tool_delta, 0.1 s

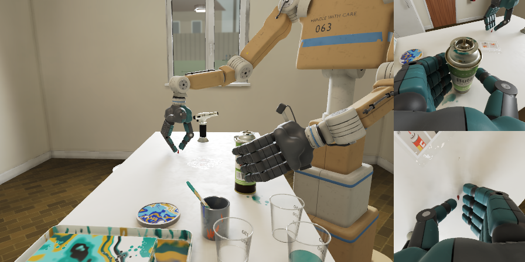R -90 324 1163, -6 100 -2, -96 -6 -26, 13, tips 0 -20 181, 43 19 184, 14 19 184, -14 19 184, -43 19 184. L 155 261 757, -78 47 42, 48 0 88, 59, tips 0 52 180, 43 -32 183, 14 -33 183, -14 -32 183, -43 -32 183. Camera 365, 0 22 98, 100 1 0

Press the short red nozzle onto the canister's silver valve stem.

R500500510500500500501t500500500i500500500m500500500r500500500l500500500 L500500500500500500485t500484498i500508498m500508498r500508498l500508498
